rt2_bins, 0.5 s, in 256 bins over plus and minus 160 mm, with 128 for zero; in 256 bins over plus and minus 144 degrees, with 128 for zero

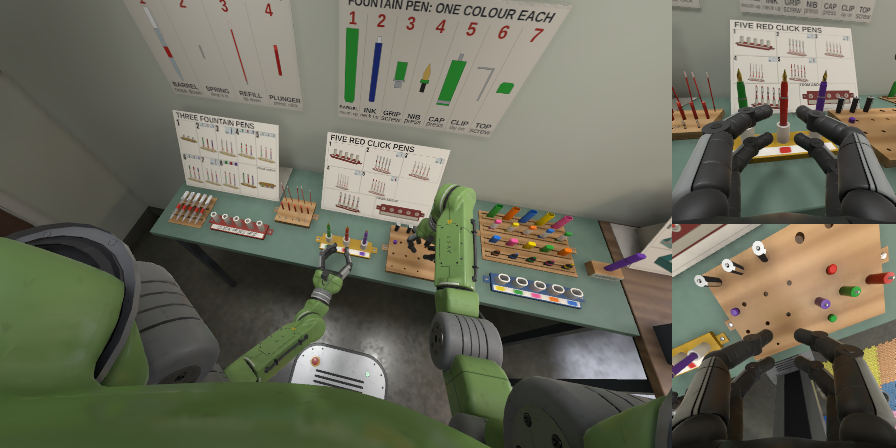R 504 -180 105, 0 1 -100, -38 -93 -1, 22, tips 18 -19 147, 18 19 147, -18 20 147, -18 -19 147. L 457 80 64, 99 -15 -2, -15 -99 0, 25, tips 18 20 147, 18 -21 146, -18 -20 146, -18 21 147. Base. Camera 99 15 839, 51 11 -85, 22 -98 0

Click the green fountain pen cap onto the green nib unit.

0 127 50 97 128 128 128 209 128 128 128 128 128 128 128 128 128 128 128 128 128 128 128 128 128 128 205 128 128 128 128 128 128 128 128 128 128 128 128 128 128 128
